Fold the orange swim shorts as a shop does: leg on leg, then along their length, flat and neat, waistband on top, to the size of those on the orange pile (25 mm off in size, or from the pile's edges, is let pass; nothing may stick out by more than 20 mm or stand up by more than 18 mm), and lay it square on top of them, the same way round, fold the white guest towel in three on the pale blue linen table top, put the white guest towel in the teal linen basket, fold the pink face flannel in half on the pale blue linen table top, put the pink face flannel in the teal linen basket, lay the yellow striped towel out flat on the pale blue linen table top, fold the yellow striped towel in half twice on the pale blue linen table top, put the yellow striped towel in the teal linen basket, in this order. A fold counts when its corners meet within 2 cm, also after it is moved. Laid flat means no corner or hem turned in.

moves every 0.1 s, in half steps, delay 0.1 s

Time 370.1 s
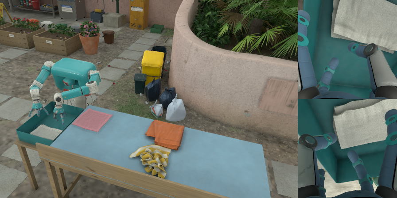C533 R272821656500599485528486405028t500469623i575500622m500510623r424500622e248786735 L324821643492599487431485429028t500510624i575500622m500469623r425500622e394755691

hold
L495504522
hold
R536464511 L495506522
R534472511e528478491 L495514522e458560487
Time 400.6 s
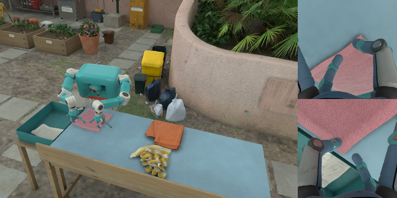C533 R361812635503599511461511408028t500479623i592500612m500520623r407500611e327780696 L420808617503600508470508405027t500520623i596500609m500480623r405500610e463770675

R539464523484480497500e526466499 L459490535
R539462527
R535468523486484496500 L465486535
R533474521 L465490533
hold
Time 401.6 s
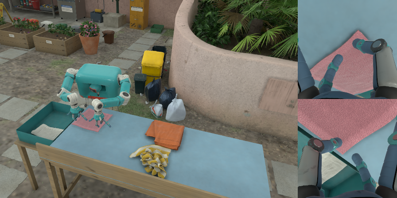C533 R364809635503600507466507406028t500479623i592500612m500520623r407500611e326779695 L418808617502600507468507405027t500520623i596500609m500480623r405500610e463770674

R515488518 L457502533494520502500
R512490516 L455504533
R510492514488488496500 L453506534
R510490514 L451504536492520502500
R512490514 L451502536492522502500
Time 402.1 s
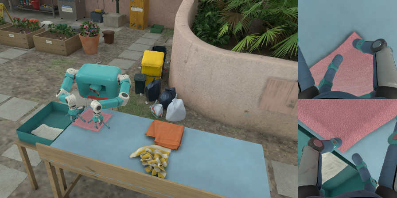C533 R360813635503600507466507406028t500479623i592500612m500520623r407500611e323782696 L416812616502600507468507406027t500520623i596500609m500480623r405500610e461771674

R512492514488488496500e526490499 L451502534
R510492514e526492499 L451502534
R514490514e524486499 L451500538492522504500
R514484512e524480497 L453498537
R518480511 L455492537
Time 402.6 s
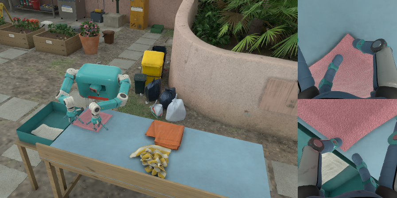C533 R356817634503600507466507406028t500479623i592500612m500520623r407500611e321787696 L412816616502600506467507406027t500520623i596500609m500480623r405500610e458773674

L457486537
hold
hold
hold
hold
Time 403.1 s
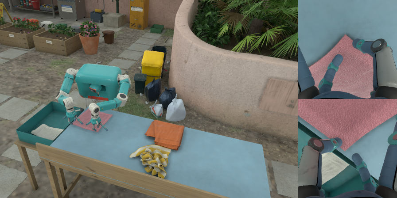C533 R355818634503600507466507406028t500479623i592500612m500520623r407500611e321787697 L412817616502600506467507406027t500520623i596500609m500480623r405500610e457774674

hold
R527470517
L461484541
hold
hold
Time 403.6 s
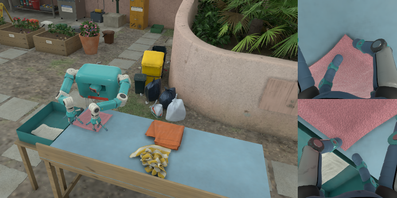C533 R355817634503600506467507406028t500479623i592500612m500520623r407500611e321788697 L411817616502600506467507406027t500520623i596500609m500480623r405500610e458774674

L461484537
hold
R524476513 L459488537
R524480513 L459492537
R524484511 L459494539
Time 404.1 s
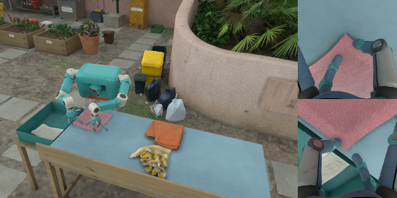C533 R355817634503600507466507406028t500479623i592500612m500520623r407500611e321788697 L411818616502600506467507406027t500520623i596500609m500480623r405500610e458774674

R526484509486488496500 L459496539
R524484509 L459496537
R524484511e534480495 L459496537
R522484511e538482497 L459496539
R524484511e536478495 L459496539
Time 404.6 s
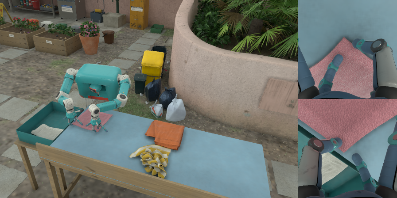C533 R354820634502600506467506406028t500479623i592500612m500520623r407500611e321790697 L411821616502600506467507406027t500520623i596500609m500480623r405500610e457776674

R524480509486490496500e530472491 L459492537
R524478507e528470493 L457492537
hold
hold
hold
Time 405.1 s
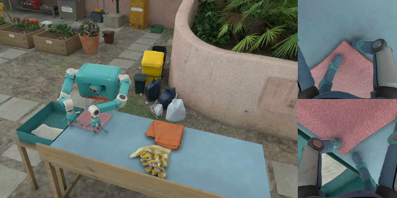C533 R354823634502600506467506406028t500479623i592500612m500520623r407500611e323792698 L411823616503600506467507406027t500520623i596500609m500480623r405500610e457776674

R524472513t500506500m500495500 L461488541t500495500m500504500r498500498
R526472515488490496500 L463488543
R526474515t500506500m500495500 L463488543t500495500m500504500
R524476515t500506500m500495500e516468489 L465488541494520504500t500495500m500504501
R523476517t500505500m500495500e510470492 L465490541t500495500
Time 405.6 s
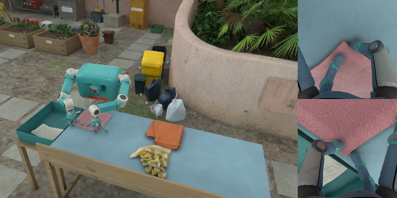C533 R355823634502600506467506406018t500485623i592500612m500516623r407500611e323793698 L411823617503600506467506406019t500516623i596500609m500483622r406500610e458777674

R522476515490492496500t500505500m500494500e516468491 L467490541494518504500t500495500m500504501
R522478515t500506499m500493499e520470491 L469490541t500493499m500505500
R522480515t500506500m500493499e518472493 L471490539t500494499m500504500
R522480515t500506500m500492499 Lt500494499m500504500
Rt500506499m500497498 Lt500494500m500504501
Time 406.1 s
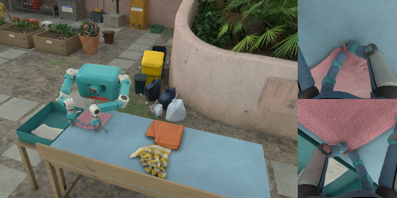C533 R355823636503600506467506406008t500492624i592500612m500513625r407500611e320793698 L412823618502600506466506406006t500509624i596500609m500490623r406500610e461778675

Rt500508496m500487494r498500498 Lt500495500m500504501
Rt500517489i502500499m500473483r500500499 Lt500494499m500501500
Rt500524482i499500501m500463472r502500502 Lm500503499
Rt500520484i496500503m500469474r504500503 Lt500489493i498500502m500516491r499500499
Ri494500504r504500503 Lt500481486i496500503m500527481r502500501
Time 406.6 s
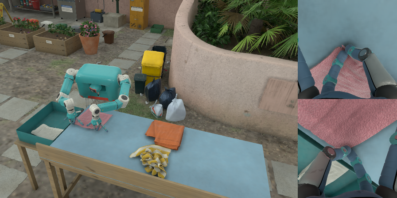C533 R355823636503600506467507406000t500499621i593500612m500506622r409500613e320793698 L412822619502600506466506406000t500504624i596500609m500491624r406500610e461778675

Rt500519485i495500504r504500503 Lt500477481i495500504m500534472r504500504
Ri494500504r505500503 Lt500480484i495500504m500531474r505500504
Ri494500504 Li495500504r504500503
Ri497500502 Li495500504r504500503
Ri498500501r504500502 Li494500504
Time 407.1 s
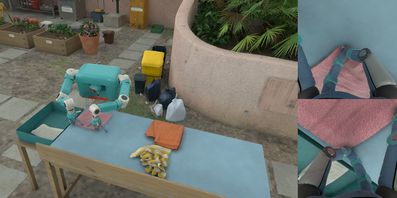C533 R355823636503600506467507406000t500499621i584500618m500506622r416500618e320793698 L412822619502600506466506406000t500500621i590500613m500494623r411500615e461778675

R522480511r505500503 Li494500504r503500502
Ri499500501r505500503 Li494500503
Ri498500501r504500502 Li494500503
Ri499500501r502500501 Li494500503
Ri500500499 Li495500503r501500501
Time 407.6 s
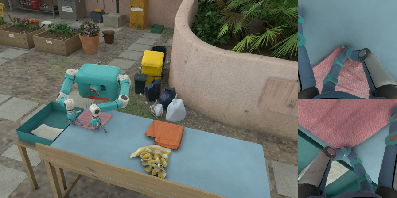C533 R355823636503600506467506406000t500499621i582500619m500506622r421500621e320793698 L412822619502600506466506406000t500500621i581500619m500493623r416500618e461778675

Rr501500500 Li496500502
Rt500515488i501500499m500473479r499500499 Lt500485487i499500500m500528477r500500499
Rt500499497i508500494m500491492r491500495 Lt500502497i508500495m500510491r497500497
Rt500482502i515500489m500514500r486500491 Lt500523503i512500493m500487499r490500492
Rt500475502i516500488m500523501r486500490 Lt500526502i516500490m500477501r489500492
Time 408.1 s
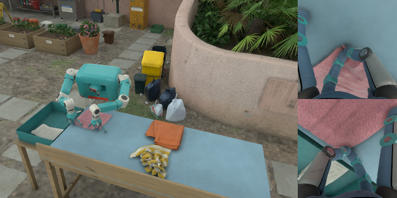C533 R355823636503600506467506406000t500498621i580500620m500506622r420500620e320793698 L412823619502600506466506406000t500502621i578500620m500494622r417500619e461778675

Rt500476502r489500492 Lt500524502i513500491m500473503
Rt500479501i507500495 Lt500519500i509500493m500477502
Rt500485500i505500495m500508501r496500497 Lt500513500m500483501r497500497
Ri503500497m500506501 Lt500509500m500488500r497500497
R520478509m500506502 Lm500493500r497500497
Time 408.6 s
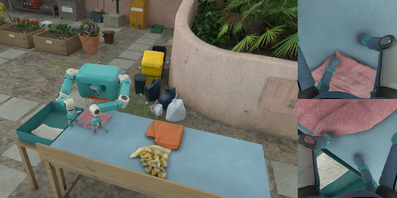C533 R355823636503600506467507406045t500467623i594500610m500525622r404500609e320793698 L412823619502600506466506406051t500532622i595500609m500468623r407500612e461778675

R520476509t500504501m500506502 L467486533m500497500
R522474511t500507501m500507502 L467484533t500500501m500501501
R522472511t500507501m500507502 L467480533t500498501m500503501
R522468511 L467478533t500496501m500505501r498500498
R522466511t500502500m500504501 L467476533t500495500m500506500
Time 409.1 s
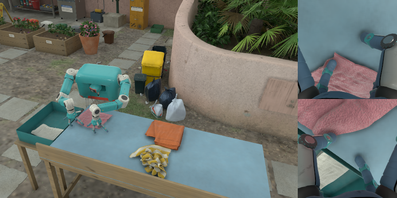C533 R355823636502600506467507406047t500469623i596500608m500529623r404500608e320793698 L412822619502600506466506406058t500535623i596500608m500463623r408500612e461778675

R522464513m500499500e520458489 L467474533t500495500m500506500
R522460513m500497499e518454489 L467470533m500505500r498500498
R522456511m500496499e522450487 L467468533
R522456511e524452489 L467464533
R522456513e526452487 L465462533r496500497
